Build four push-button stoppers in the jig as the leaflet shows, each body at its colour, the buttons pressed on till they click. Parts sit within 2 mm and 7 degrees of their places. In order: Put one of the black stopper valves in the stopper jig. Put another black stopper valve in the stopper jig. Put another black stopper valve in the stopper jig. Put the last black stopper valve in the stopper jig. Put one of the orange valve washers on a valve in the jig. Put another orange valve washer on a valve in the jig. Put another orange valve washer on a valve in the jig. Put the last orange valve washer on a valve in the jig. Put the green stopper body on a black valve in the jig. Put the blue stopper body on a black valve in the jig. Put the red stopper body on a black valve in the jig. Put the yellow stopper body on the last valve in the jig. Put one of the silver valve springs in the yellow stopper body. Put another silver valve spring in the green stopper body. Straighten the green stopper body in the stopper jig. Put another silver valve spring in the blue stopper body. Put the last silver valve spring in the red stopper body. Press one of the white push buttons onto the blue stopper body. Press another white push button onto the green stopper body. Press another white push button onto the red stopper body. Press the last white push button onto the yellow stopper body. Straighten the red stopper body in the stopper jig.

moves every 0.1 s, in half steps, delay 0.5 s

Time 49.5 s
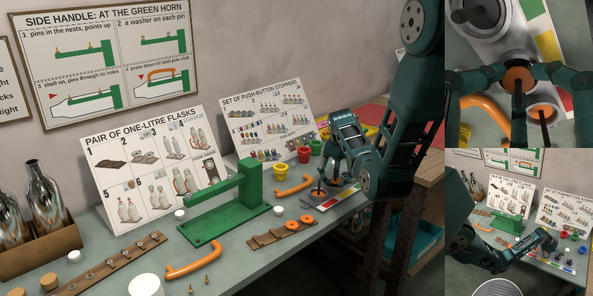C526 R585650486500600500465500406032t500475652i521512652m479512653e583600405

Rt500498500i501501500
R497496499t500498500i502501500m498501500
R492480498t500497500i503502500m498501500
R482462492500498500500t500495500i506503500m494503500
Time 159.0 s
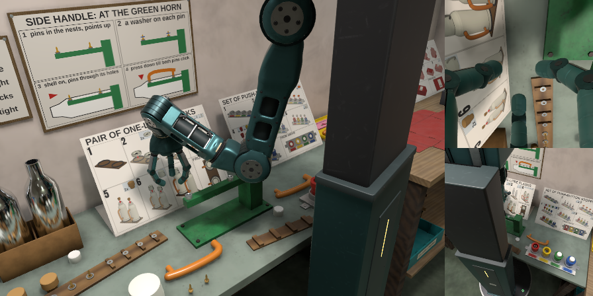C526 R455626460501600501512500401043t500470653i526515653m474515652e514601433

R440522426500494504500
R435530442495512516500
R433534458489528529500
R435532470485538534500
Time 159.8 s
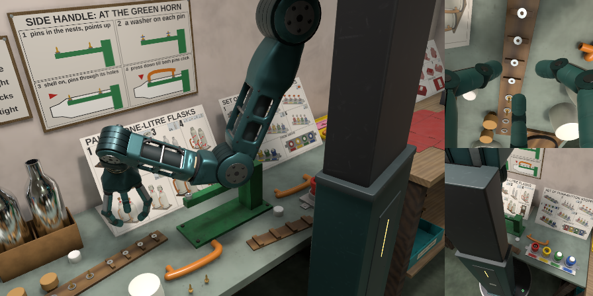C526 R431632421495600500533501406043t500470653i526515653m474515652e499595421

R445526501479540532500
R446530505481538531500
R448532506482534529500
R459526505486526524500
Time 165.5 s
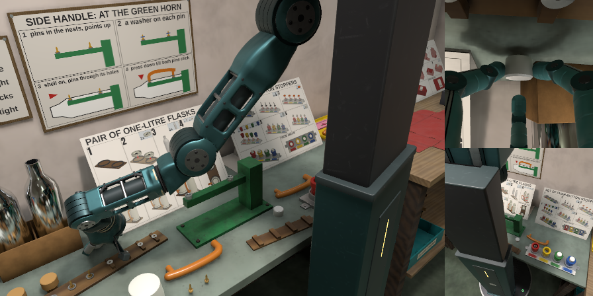C526 R405652431448571549415465461038t500475654i522513653m473516652e480582414

R500502500
hold
hold
Ri497499499
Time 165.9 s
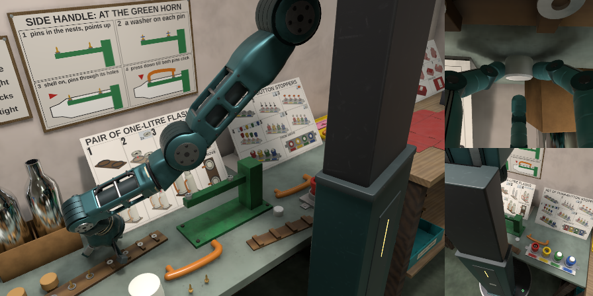C526 R405655431450571550414465463038t500475654i522513653m473516652e475578413

R500500500t500501500i499500500
Rt500499500i501500500
Rt500498500i501501500m499501500
Rt500498500i502501500m498501500
R502498499t500497500i502501500m497502500
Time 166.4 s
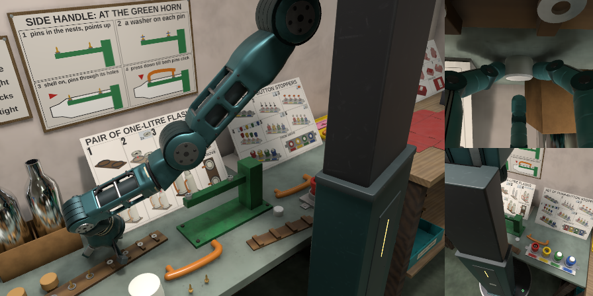C526 R405655431450571550414465463038t500475654i522513653m473516652e475578413

R507490492t500493499i505503500m495503500
R513480486t500493499i505503500m495503500
R518476483m498501500
R518478483t500499499m501500500
R512484489498496497500m503498500
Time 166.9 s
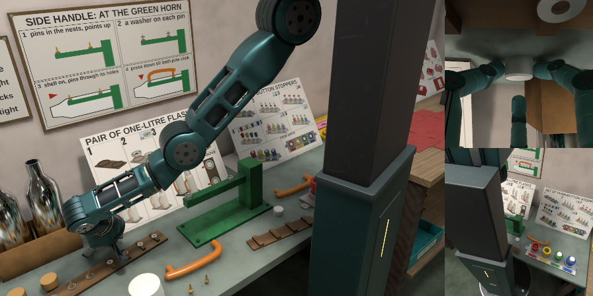C526 R405655431450571550414465463042t500473654i524514653m471516652e475578413

R505490493498488492500m504498500
R502492492497480486500
R501490490495472480500
R499490489494468481500
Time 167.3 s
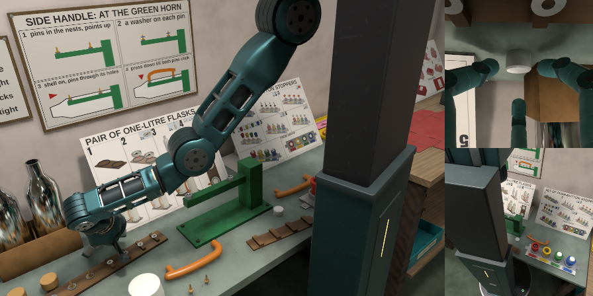C526 R407651429450571550414465463054t500466653i528516653m467519653e480582413

R499494489495468482500
R498496492495466482500
R495494491495464482500
R495496491495458480500
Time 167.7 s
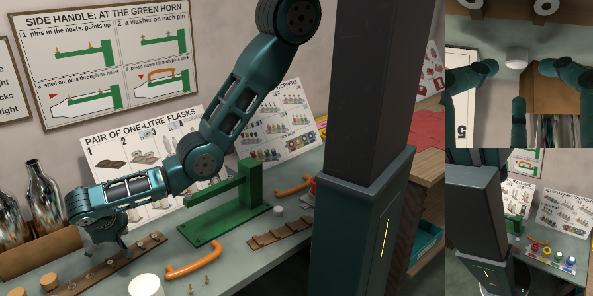C526 R409649426451575544415470456051t500466652i529517653m470517652e484585414

R493496492494454478500
R494498494495456480500
R495498496497460483500
R497498499497458483500
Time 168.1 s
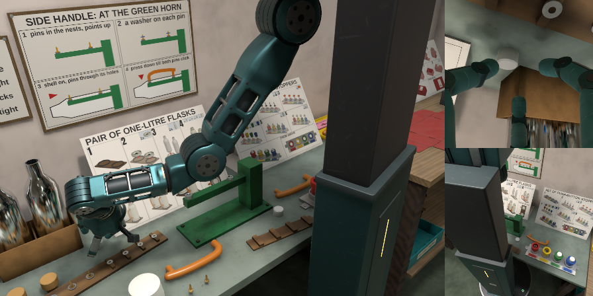C526 R409647423453584528425479437051t500466652i529517653m471517652e485587416

R497498499497454483500
R497498499498456485500
R498498501499462487500
R497498504499460487500
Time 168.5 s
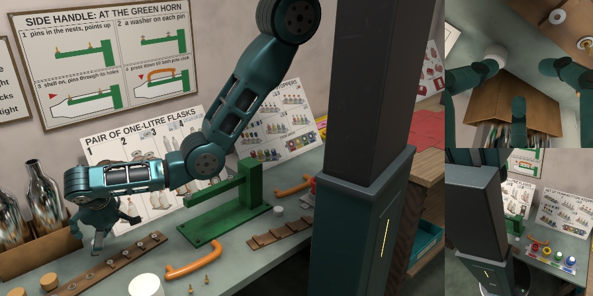C526 R408647421461591510447487417051t500466652i529517653m471517652e484587418

R498500505501456486500
R500500509502456487500
R500500512503456489500
R499502514506454490500
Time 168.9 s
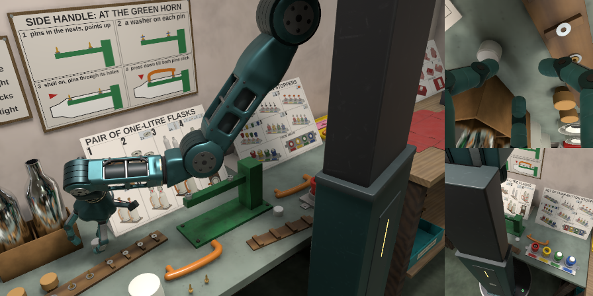C526 R407646421473596496479490403051t500466652i529517653m471517652e483586420

R496502518508454491500
R494502526512458489500
R492502530513462490500
R491502525512470493500
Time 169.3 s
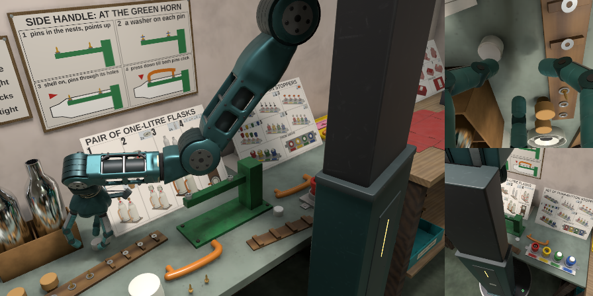C526 R407646422486598490510492401051t500466652i529517653m471517652e482586422

R495500519510480497500
R499500510
R499500503502498499500
R500500500
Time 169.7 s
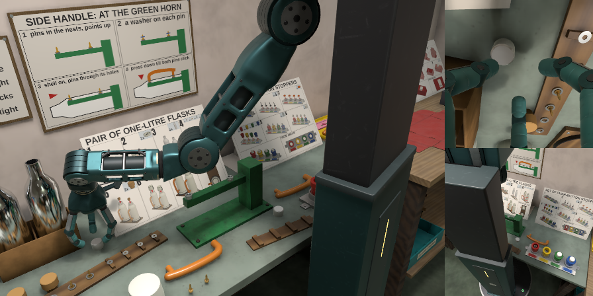C526 R407647426496600493539496408051t500466652i529517653m471517652e481585423

hold
hold
hold
R499522503t500505500i495497500m504498500
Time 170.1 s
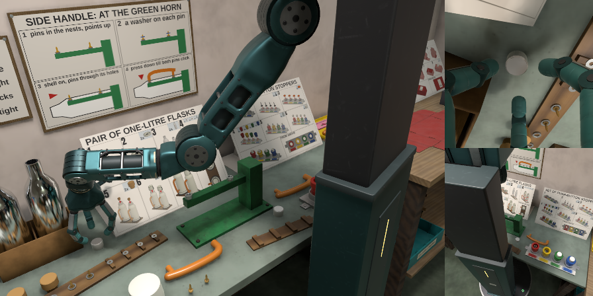C526 R406647430500600500553500415051t500466652i529517653m471517652e481585424

R496540505
R497540504t500505500i495497500m504497500
R498530501t500505500i495497499m504497500
R500516500t500505500i495497499m504497500
Rt500505500i495497500m504497500
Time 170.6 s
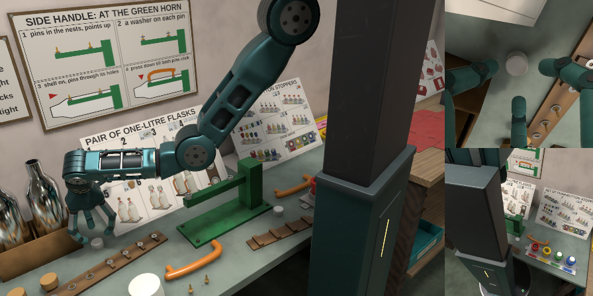C526 R406647430500600500553500415051t500466652i529517653m471517652e480584424

Rt500505500i496498500m504497500
Rt500505500i496498500m504497500
Rt500502500i495497500m505497500
Rt500509496i488493494m512493494
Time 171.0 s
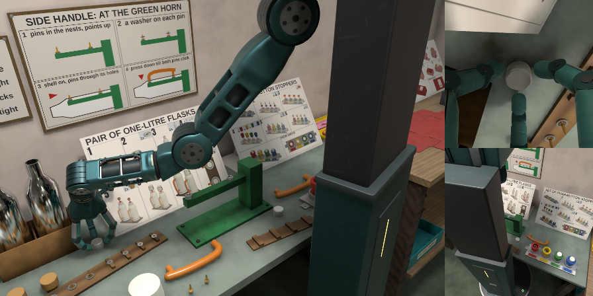C526 R405655431501600500553500415039t500472652i523513653m476514652e478583424

Rt500519490i476486485m524486485
R500498500t500526485i468482476m532482476
R504482503m531482477
R508460507500502500500m531482478
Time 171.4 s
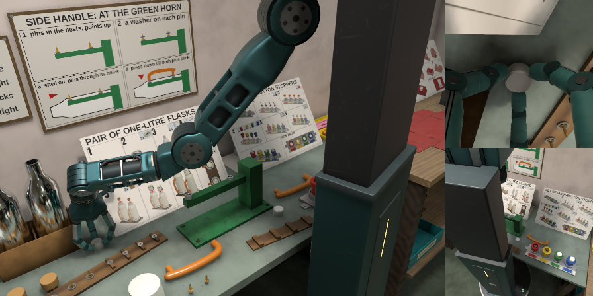C526 R405656431500600500553500415028t500478653i519511653m480512653e478583424

R519436513500504500500i470483478
R531420519500506500500
R545422527500510500500
R557436537500512500500
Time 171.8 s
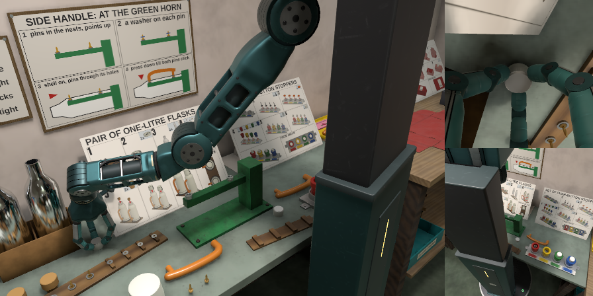C526 R405655431500600500553500415024t500480652i517510652m482511652e478583424

R573458548499514498500
R586478555501518497500
R592490558501520497500
R593492560499520498500
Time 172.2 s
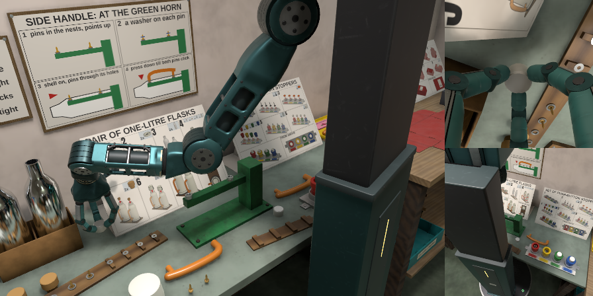C526 R411640434499600500550501413024t500480652i517510652m482511652e484587425

R591492559499520498500
R591492559501520497500
R592492558501520497500
R591492556502518499500
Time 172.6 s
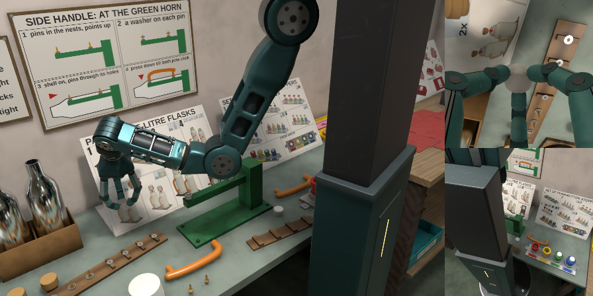C526 R427632445499600500539500408024t500480652i517510652m482511652e495594429

R591492559502518499500
R591492559501520497500
R590492557501520497500
R591492556502518499500
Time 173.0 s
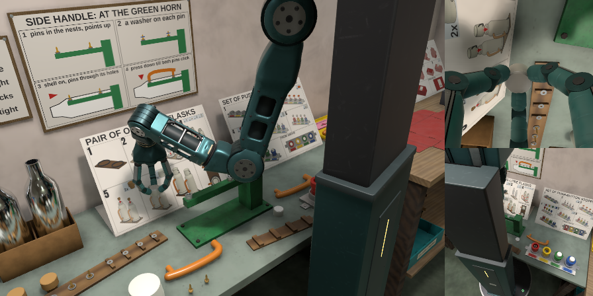C526 R450630459499600499523500403024t500480652i517510652m482511652e513600434

R591490556502518499500
R590490557502520499500
R590492557501520497500
R591492559501518497500
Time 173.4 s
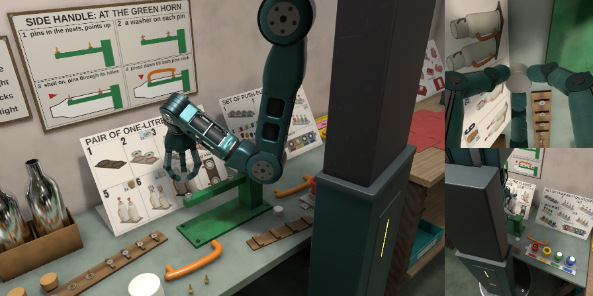C526 R470628472500600500509500400024t500480652i517510652m482511652e525602434

R591496559502518499500
R591500559502520499500
R591508559502520499500
R589516560502518499500
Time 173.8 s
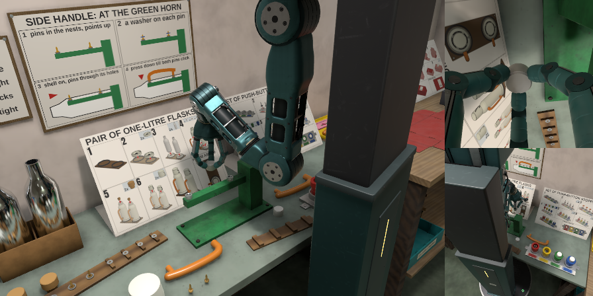C526 R490626485499600500494500400024t500480652i517510652m482511652e532603431

R588518558501518497500
R583518554501518497500
R566514543502514499500
R545510532502510499500
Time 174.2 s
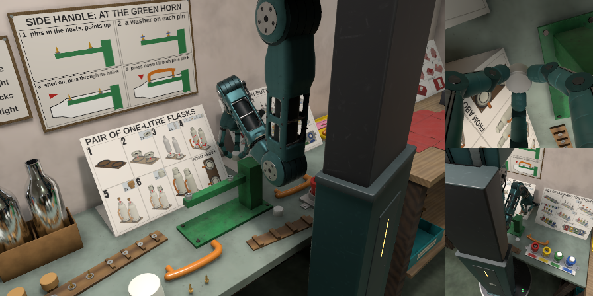C526 R508625496499600500481499402024t500480652i517510652m482511652e533603430

R523506517
hold
hold
hold
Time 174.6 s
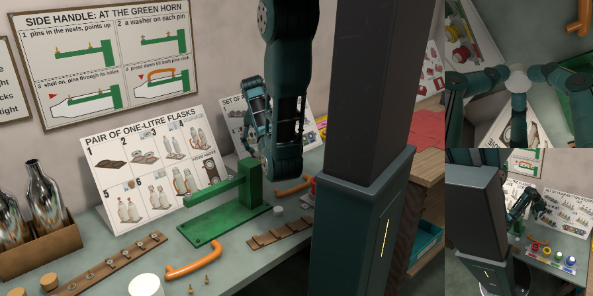C526 R528629508499600499467499405024t500480652i517510652m482511652e532603435

B497500500
B487500500
B473500500
B459500500
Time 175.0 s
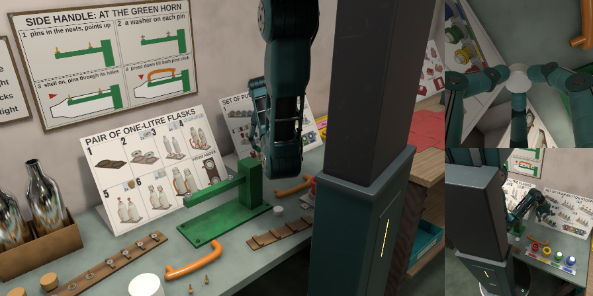C526 R531630510499600500465500406024t500480652i517510652m482511652e532602436

B449500501
B443500501
R502498499 B441500500
B442500500
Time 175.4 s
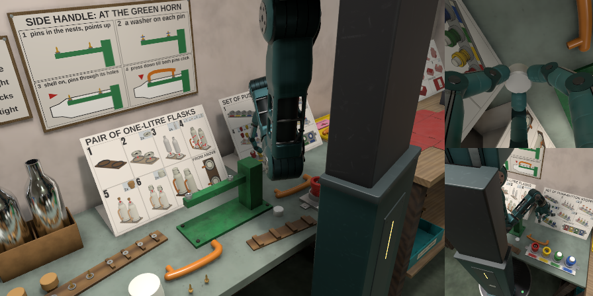C526 R534631507500600500465500406024t500480652i517510652m482511652e536602432

B447500500
B455500500
Ri471483479 B465500500
Ri473484481m531481477 B479500500
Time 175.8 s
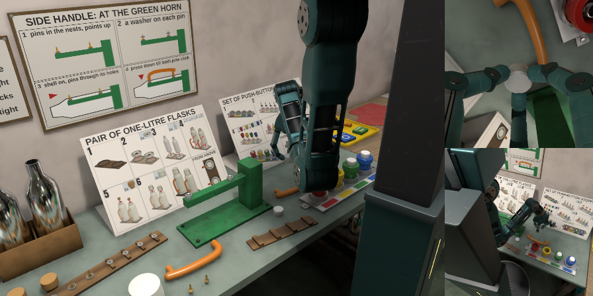C526 R553630490500600500465500406024t500480652i517510652m482511652e554602415

hold
Rm531481477
Rm531481477
Rm531481477
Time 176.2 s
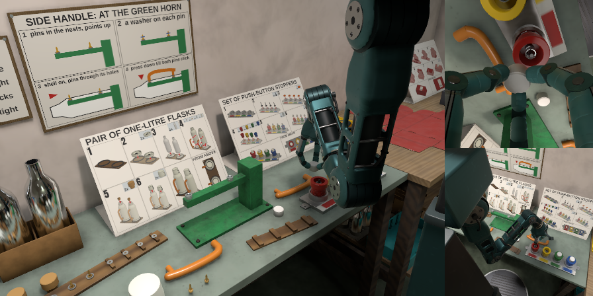C526 R567630477499600500465500406024t500479652i515509651m481511652e566602404

Rm531480477
Rm531480477
Ri473484482m530480477
Rm530480477
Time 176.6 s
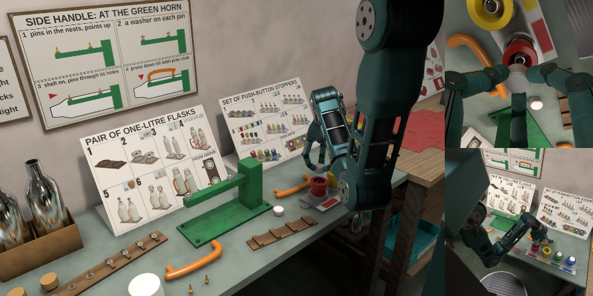C526 R569630475500600500465500406024t500479652i515509651m481511652e570602400

Ri474484482m530480477
Rm530480477
R502502499m530480477
R501510497m530480477
